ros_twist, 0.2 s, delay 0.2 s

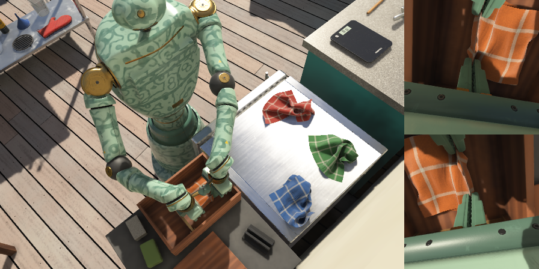R 573 -224 44, 6 22 -97, 100 0 6, 3. L 568 -138 42, 4 -22 -97, -100 0 -4, 3. Base. Camera 901 -316 1177, -43 23 -87, 63 77 -10

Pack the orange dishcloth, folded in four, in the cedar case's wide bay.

right_twist: {linear: {x: 0.002, y: -0.006, z: -0.011}, angular: {x: 0.00, y: 0.00, z: 0.00}}
right_gripper: {position: 0.016}
left_twist: {linear: {x: 0.007, y: -0.008, z: -0.004}, angular: {x: 0.00, y: 0.00, z: 0.00}}
left_gripper: {position: 0.016}
cmd_vel: {linear: {x: 0.000, y: 0.000}, angular: {z: 0.00}}
